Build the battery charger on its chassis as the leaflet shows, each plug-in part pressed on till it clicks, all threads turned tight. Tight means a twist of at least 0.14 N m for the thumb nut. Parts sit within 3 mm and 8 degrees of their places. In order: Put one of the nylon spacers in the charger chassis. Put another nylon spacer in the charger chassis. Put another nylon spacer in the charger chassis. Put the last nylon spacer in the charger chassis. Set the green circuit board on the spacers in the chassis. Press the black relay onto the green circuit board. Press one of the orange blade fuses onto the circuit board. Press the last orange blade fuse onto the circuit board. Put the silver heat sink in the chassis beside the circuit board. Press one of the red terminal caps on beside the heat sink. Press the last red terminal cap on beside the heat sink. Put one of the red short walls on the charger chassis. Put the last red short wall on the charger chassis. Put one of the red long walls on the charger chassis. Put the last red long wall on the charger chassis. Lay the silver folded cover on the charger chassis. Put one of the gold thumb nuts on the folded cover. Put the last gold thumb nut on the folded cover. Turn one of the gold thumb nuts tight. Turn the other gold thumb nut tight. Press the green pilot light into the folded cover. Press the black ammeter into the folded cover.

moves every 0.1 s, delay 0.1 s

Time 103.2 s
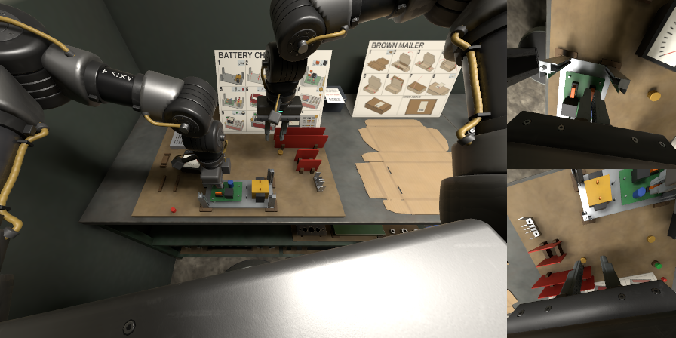C554 R516598346500600500400500499033e574508332 L473624319500600500501500600005e418529314 E489555

hold
hold
R502500498500502500505 L499497499
R511505494500512500500 L498483499
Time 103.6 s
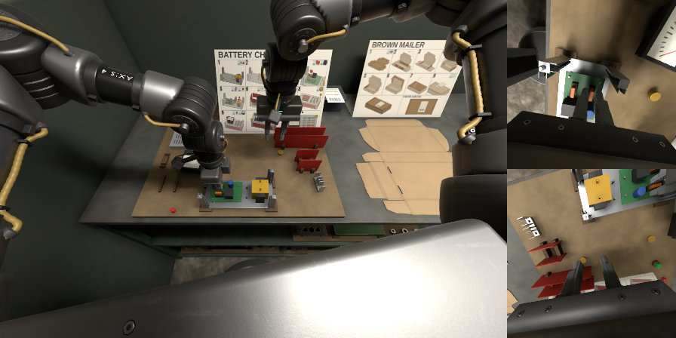C554 R516598345500600500400500500033e574508332 L473624319500600500501500600013e418529314 E489555

R522509489500523500510 L495468500
R531512484500532500500 L483462500
R535513482500536500515 L470465499
R535514481499537500500e533510496 L459470499
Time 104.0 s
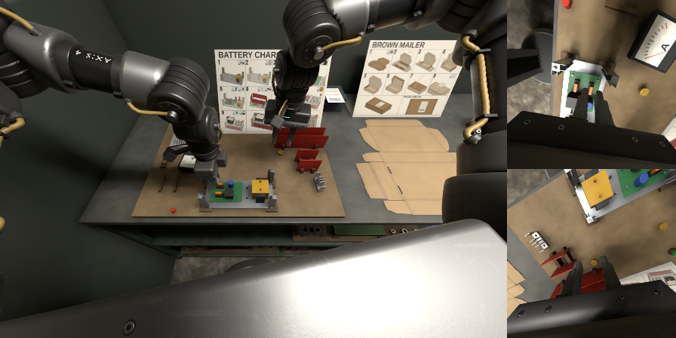C554 R525602341500600501406500533044e585512332 L468613319500600501501499600013e410519309 E489555

R534514482499537500505e532509494 L456474499
R534514482500537500500 L457476499e464479475
R535514482500538499505 L461479499e471474473
R536514481500538500500 L472484499e480478478
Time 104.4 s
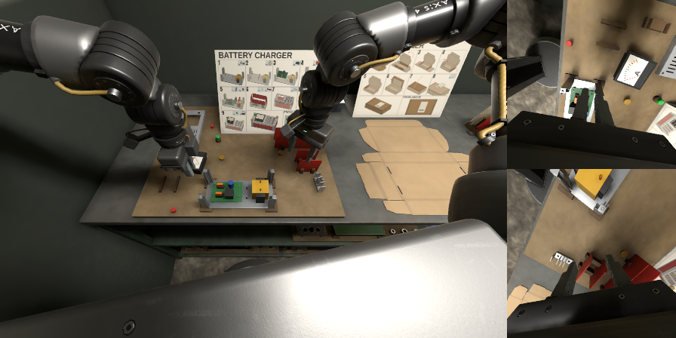C554 R542608333500600500440500580058e599517329 L450601319500600500501500600013e395511299 E489555

R535514482500536500504 L483490500
R533515483499534500500 L492495500
R528515486499530500500
R518515491499520500500
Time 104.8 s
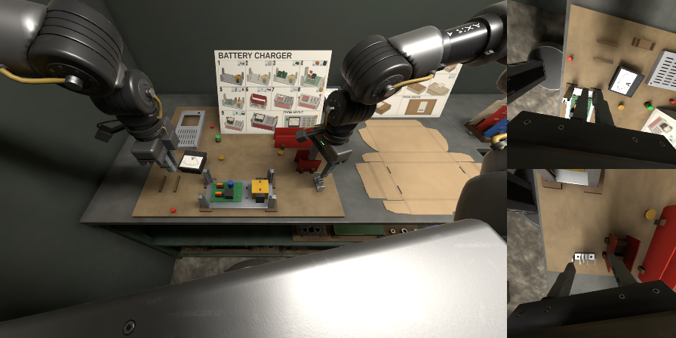C554 R553614327500600500478500598062e611522325 L445599319500600500501500600013e392508295 E489555

R508513496500509499500
R502508499
hold
R499500500
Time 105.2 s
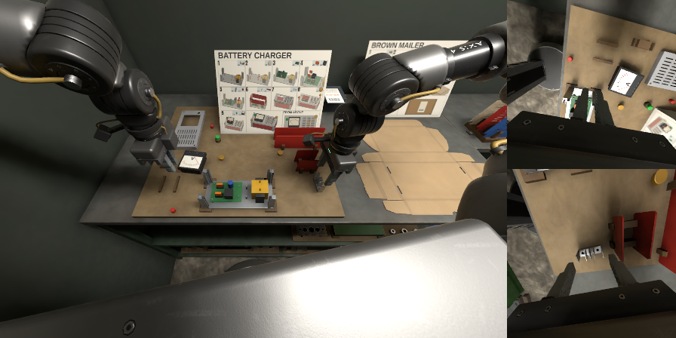C554 R557618325500600500491500600062e612525325 L445599319500600500501500600013e392508295 E489555

hold
hold
hold
hold
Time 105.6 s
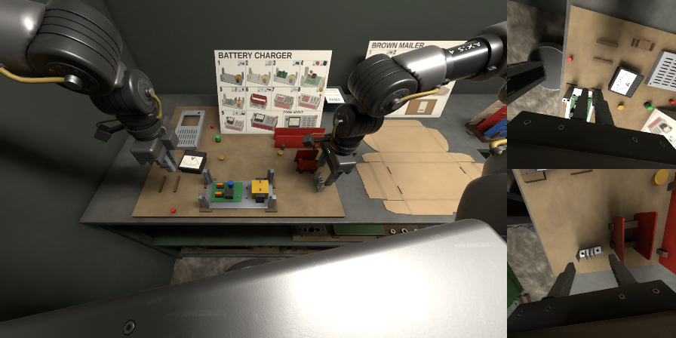C554 R557618325500600500491500600062e612525325 L445599319500600500501500600013e392508295 E489555

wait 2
L500500500
R500504499
R500514498500501500500
R499521498
